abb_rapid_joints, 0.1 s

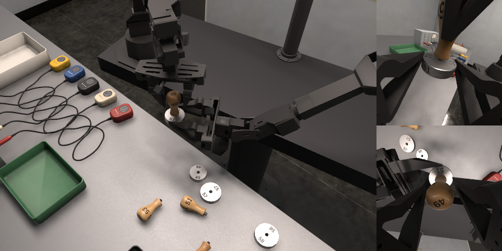R joints 48 21 67 2 89 -154, 373 -115 222, 0 5 -100, 37 -93 -5, 45. L joints 59 37 92 163 40 13, 372 -114 173, 35 -94 0, -94 -35 1, 50. Camera 796 194 756, -54 -35 -76, -53 85 -1
T_ROB_R: MoveAbsJ [47.6,21.5,67.0,2.1,89.3,-154.3], vmax, fine, tool0;
T_ROB_R: g_MoveTo 45.4;
T_ROB_L: MoveAbsJ [58.6,37.2,92.1,163.2,40.5,13.4], vmax, fine, tool0;
T_ROB_L: g_MoveTo 50.3;

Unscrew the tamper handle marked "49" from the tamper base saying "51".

T_ROB_R: MoveAbsJ [47.6,21.5,65.4,2.1,90.7,-131.9], vmax, fine, tool0;
T_ROB_R: g_MoveTo 45.1;
T_ROB_L: g_MoveTo 40.2;
